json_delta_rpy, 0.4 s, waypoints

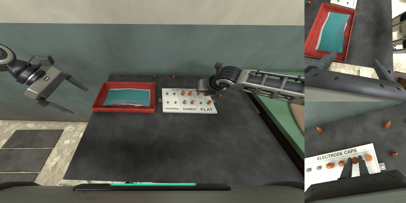R 510 -270 50, 51 -1 -86, -3 -100 0, 19. L 369 295 145, -3 -57 -82, -100 6 0, 109. Base. Head 0 52. Camera 115 0 458, 61 0 -79, 0 -100 0

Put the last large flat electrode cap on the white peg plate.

{"right": {"position": {"x": -0.3, "y": 1.3, "z": -4.1}, "grip": 0.00}, "left": {"position": {"x": 0.1, "y": -0.2, "z": -0.3}}, "head": {"pan": -0.1, "tilt": -0.1}}
